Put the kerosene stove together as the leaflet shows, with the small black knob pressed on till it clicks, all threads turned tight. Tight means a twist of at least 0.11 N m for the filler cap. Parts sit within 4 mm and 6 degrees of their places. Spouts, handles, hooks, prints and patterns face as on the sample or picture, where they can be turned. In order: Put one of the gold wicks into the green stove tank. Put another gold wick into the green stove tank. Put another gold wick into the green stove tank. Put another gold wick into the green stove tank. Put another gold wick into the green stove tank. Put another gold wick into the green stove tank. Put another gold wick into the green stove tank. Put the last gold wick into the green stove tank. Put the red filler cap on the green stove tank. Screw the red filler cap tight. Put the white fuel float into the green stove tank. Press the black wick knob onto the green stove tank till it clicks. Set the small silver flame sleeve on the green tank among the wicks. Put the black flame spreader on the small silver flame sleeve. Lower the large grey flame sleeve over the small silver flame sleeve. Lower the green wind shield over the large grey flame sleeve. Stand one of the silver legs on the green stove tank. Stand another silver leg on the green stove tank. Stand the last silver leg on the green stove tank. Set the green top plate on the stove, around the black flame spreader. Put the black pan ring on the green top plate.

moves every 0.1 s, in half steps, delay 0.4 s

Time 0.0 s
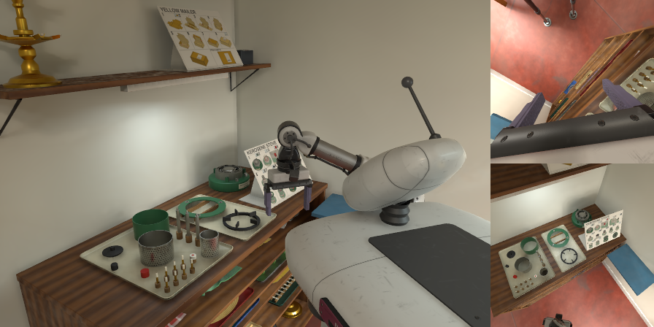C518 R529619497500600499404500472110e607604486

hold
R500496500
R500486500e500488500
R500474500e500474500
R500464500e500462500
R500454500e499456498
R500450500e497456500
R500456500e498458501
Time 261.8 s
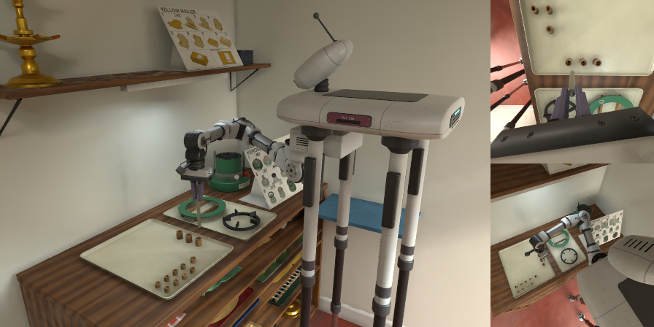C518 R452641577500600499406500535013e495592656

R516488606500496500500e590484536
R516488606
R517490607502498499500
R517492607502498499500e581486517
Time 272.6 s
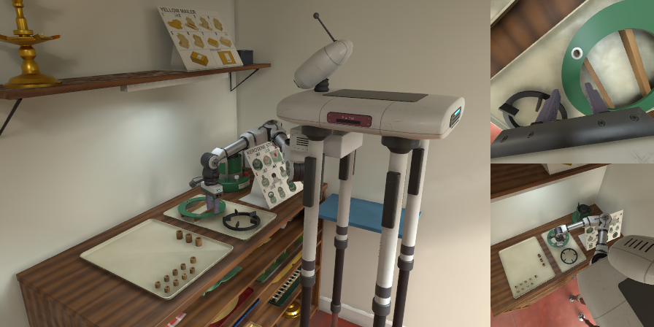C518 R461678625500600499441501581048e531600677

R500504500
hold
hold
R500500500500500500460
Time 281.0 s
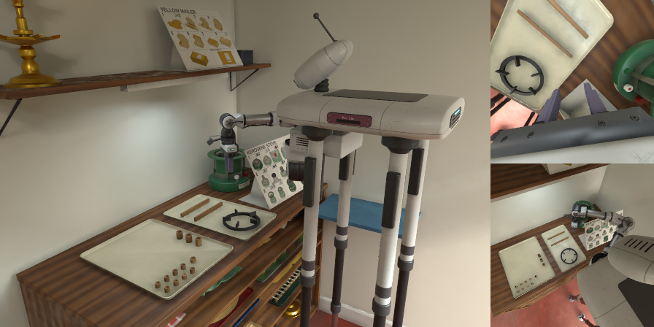C518 R479643657500600501468499595044e566587675

R500552409498514501500e435534511
R502556411498514501500e430542511
R501562422500514500500e430528505
R503562436500514500500
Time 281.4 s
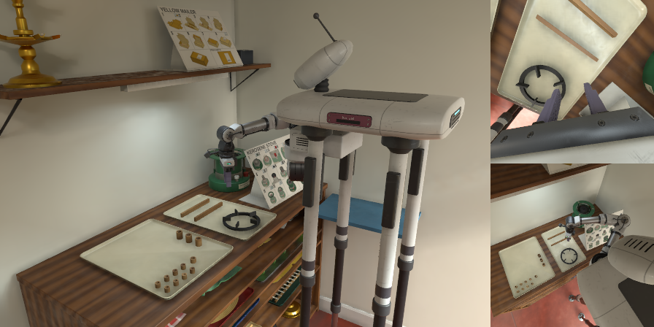C518 R478653636500600501479499598044e557586676

R503554460498510501500
R501542483498506501500
R502522496
hold
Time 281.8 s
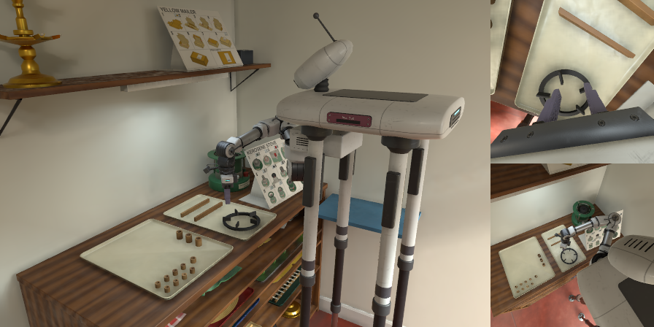C518 R478666618500600501490499600044e542592678

R500500500
hold
R500502500499500498478
R500518500
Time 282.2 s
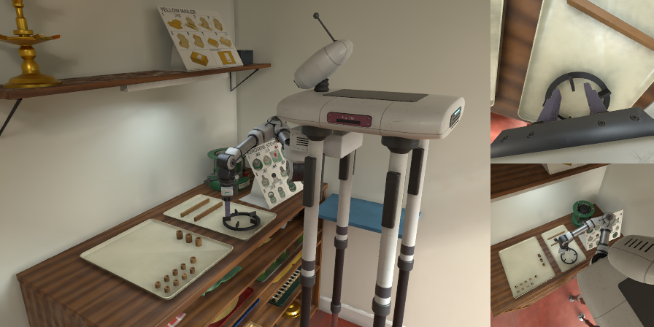C518 R478675612500600500496500600044e536595677

R500534500499502498500
R500538503
R500532503
R500518500
hold
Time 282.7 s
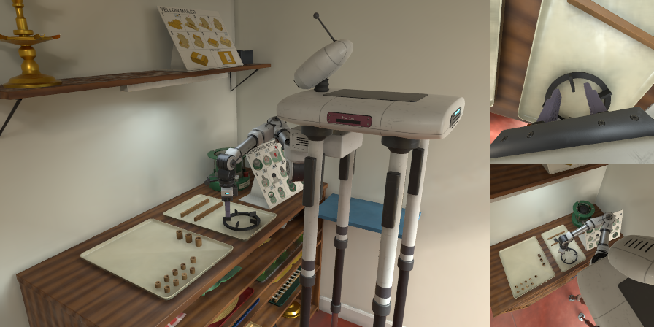C518 R478676612500600500496500600044e536596678

hold
R500498500500500500478
hold
R500500500
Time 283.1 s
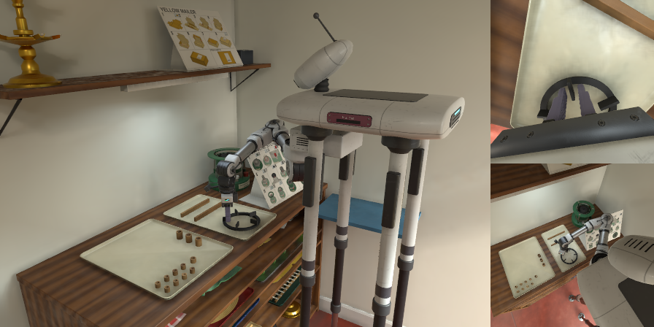C518 R478683612501600499497501600022e534600678

hold
hold
hold
hold
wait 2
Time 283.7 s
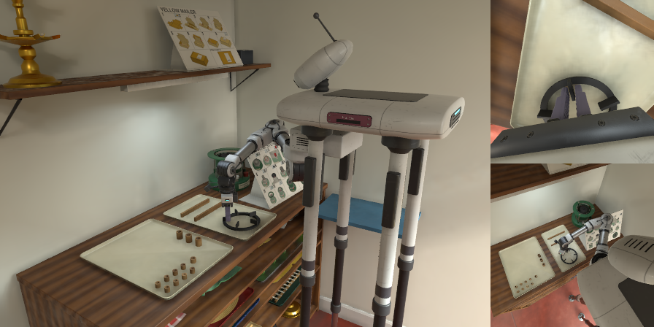C518 R478683612501600499496501600006e534600678

R500496500
R500492500
R500484500
R500478500
hold
R500492500
hold
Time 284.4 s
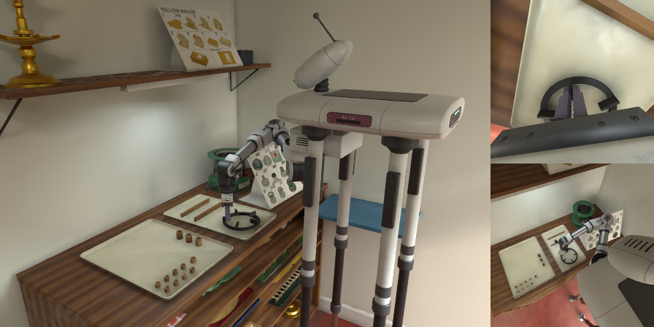C518 R478682612500600499496501600006e534599678

hold
R492486518502498499500
R479472537
R469458556500496497500
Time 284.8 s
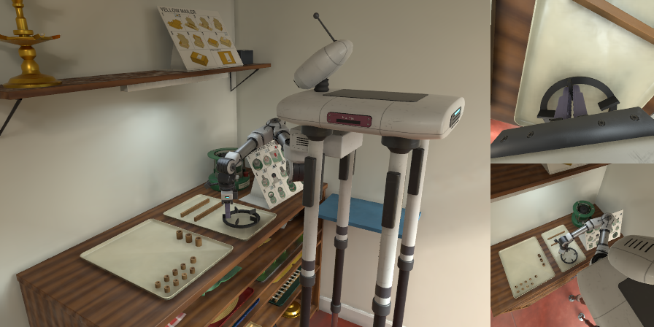C518 R478679612500600499496501600006e535598678

R460448570500494497500
R455444576500496500500
R457442578500496500500
R458440579
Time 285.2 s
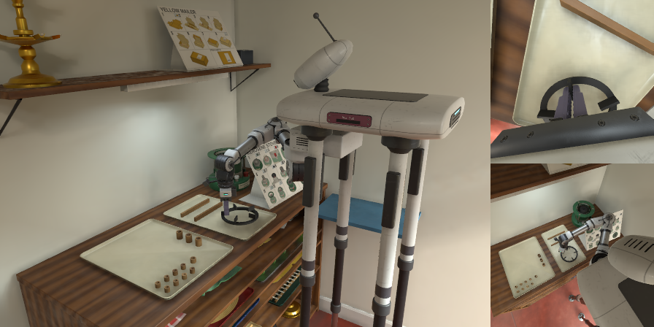C518 R476676616500600500495500600006e537596678

R457440578502498499500
R458440579502498499500
R461440580500498500500
R464438580500498500500
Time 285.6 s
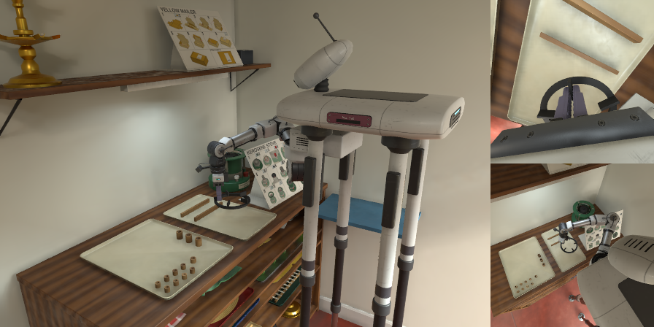C518 R467665632501600499491501600006e543593678

R466436580503498500500
R472436580503496500500
R480436584502496499500
R493440589502494499500
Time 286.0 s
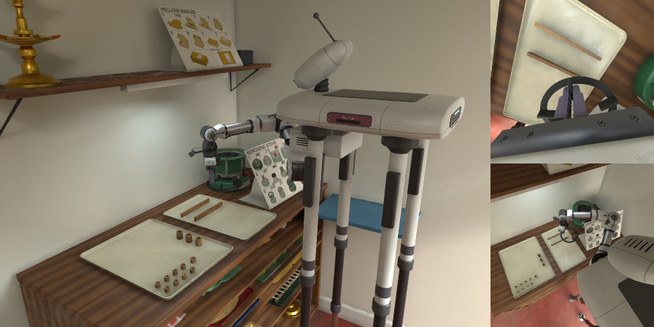C518 R458652649501600499490501599006e543590677

R504448592500492500500
R514458597500492500500
R517466602502490499500
R520472602502490499500
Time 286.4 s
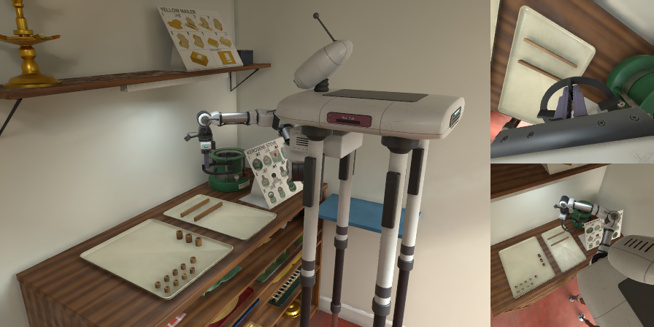C518 R452638668501600499487501599006e541587676

R520478602502490499500
R520486605502490499500
R519494603502488499500
R518510596502490499500
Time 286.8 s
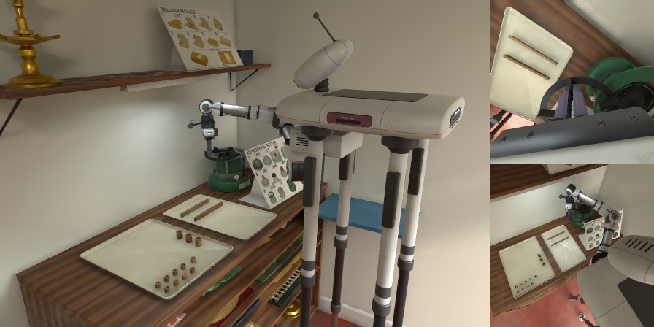C518 R455629689501600499480501598006e542586675

R515522580502490499500
R511532552
R504534523502496499500
R501522507
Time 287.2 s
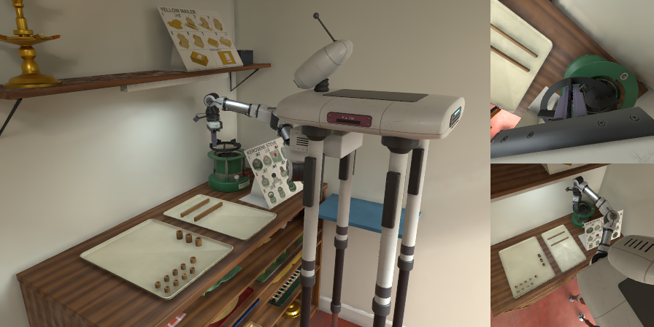C518 R460626711501600499471501596006e539587675

R500506500502500499500
hold
hold
R499512498
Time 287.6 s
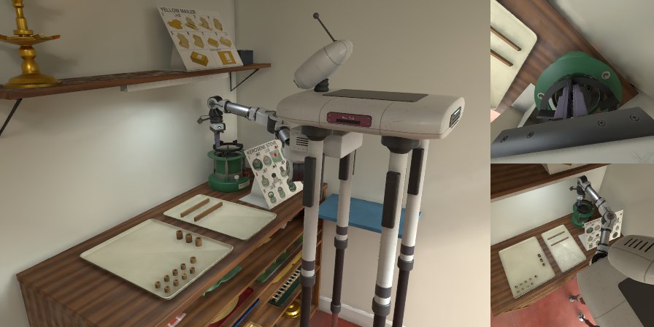C518 R462632723501600499466501594006e536591676

R499524496
R500524497
R500516500
R502512499500498500500
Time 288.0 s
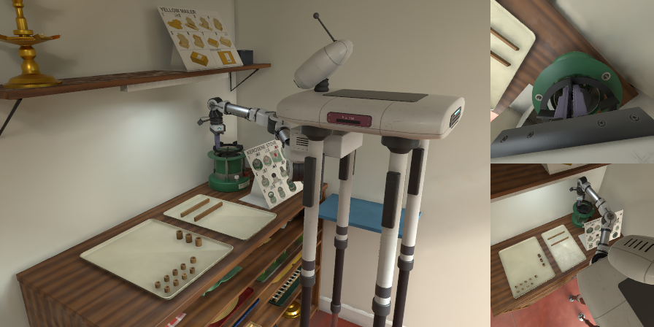C518 R462633723501600499466501594006e536592676

R502510499
R500506500
hold
hold
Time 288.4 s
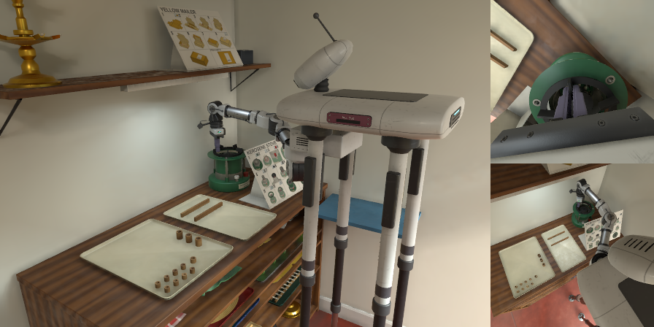C518 R462638723501600499466501594006e537594677

hold
R501500502500500500528
hold
R500500500
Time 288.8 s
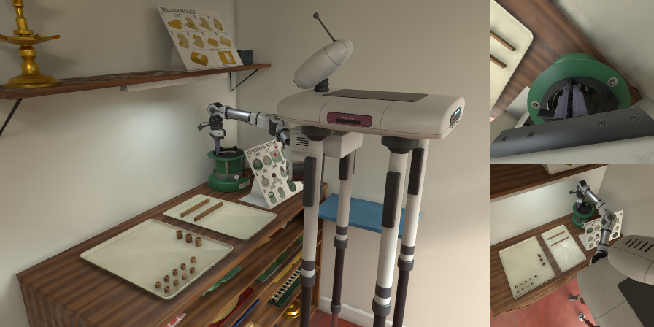C518 R462640723500600499466501594006e538595678

hold
hold
hold
R500488500
R500468500
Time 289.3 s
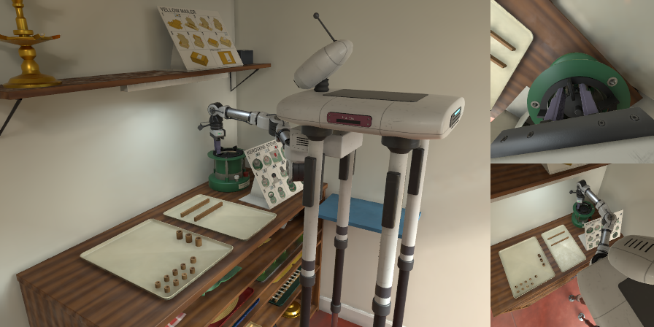C518 R462640723500600499466501594034e538595678

R501452489
R502444469
R505448445
R508458421
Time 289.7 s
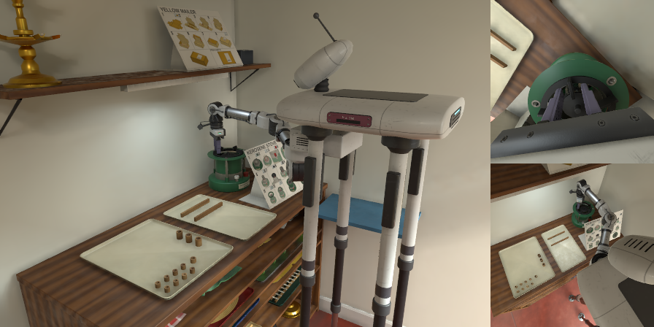C518 R462638723500600499466501594034e537594677

R508472406
R508480400500500500500
R508484400
R509488404
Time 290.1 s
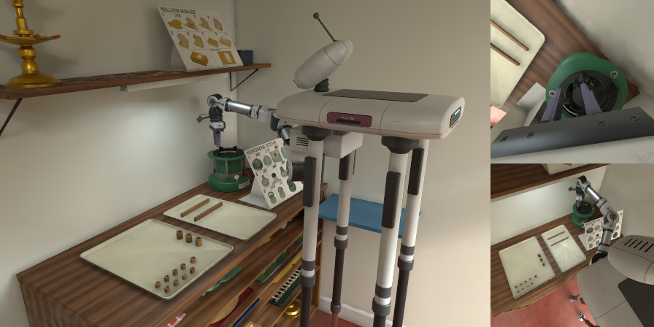C518 R463627714500600500466501594034e540589676

R507492420
R504494438
R501496462
R501498486
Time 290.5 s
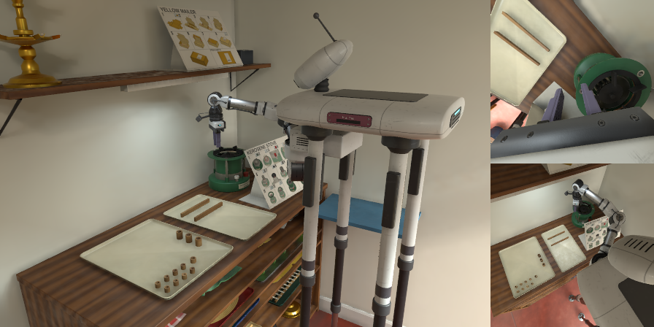C518 R464622693500600500465500594034e549584675

R500500497
hold
hold
hold
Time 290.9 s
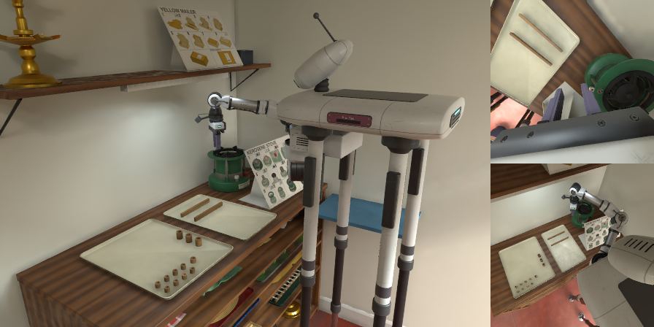C518 R465621681500600500465500594034e552581674

hold
hold
hold
hold
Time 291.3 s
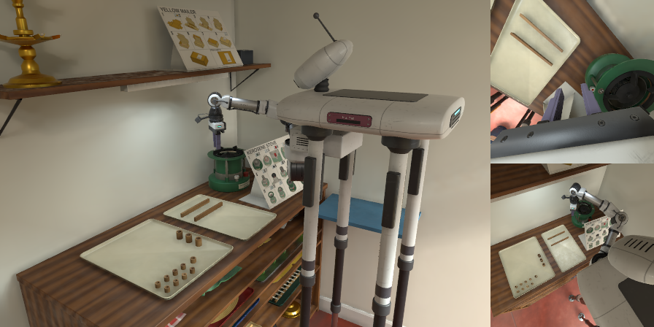C518 R465621681500600500465500594034e552581674

hold
hold
hold
hold
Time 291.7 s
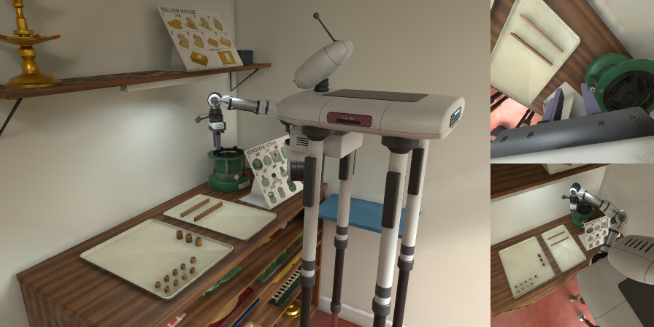C518 R465621681500600500465500594034e552581674

done
